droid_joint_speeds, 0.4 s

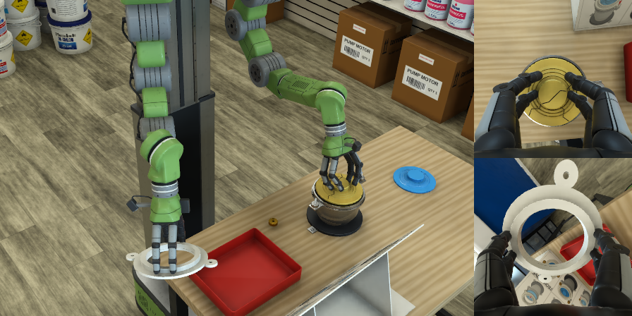R joints 30 -1 38 88 132 132 -35, 502 -439 1046, 30 -17 -94, -68 65 -34, 126, tips 18 -72 146, 18 71 147, -18 72 146, -18 -73 146. L joints -7 -28 68 67 149 101 -121, 535 139 986, 39 -5 -92, -13 -99 0, 34, tips 18 25 147, 18 -24 147, -18 -32 148, -18 32 148. Torso joints 833. Base. Camera 1319 -943 2049, -60 52 -60, 64 77 2

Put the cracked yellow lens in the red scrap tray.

[0.00, 0.00, 0.00, 0.00, 0.00, 0.00, 0.00, 0.11, 0.000, 0.000, 0.000, 0.000, 0.000, 0.000, 0.000, 0.000, 0.000, 0.000, -0.002, 0.000, -0.36, 0.15, 0.13, -0.11, -0.16, 0.28, -0.05, 0.72, 0.000, 0.000, 0.000, 0.000, 0.000, 0.000, 0.000, 0.015, -0.002, 0.000, -0.013, -0.005, 0.000, 0.000, 0.000, 0.000]
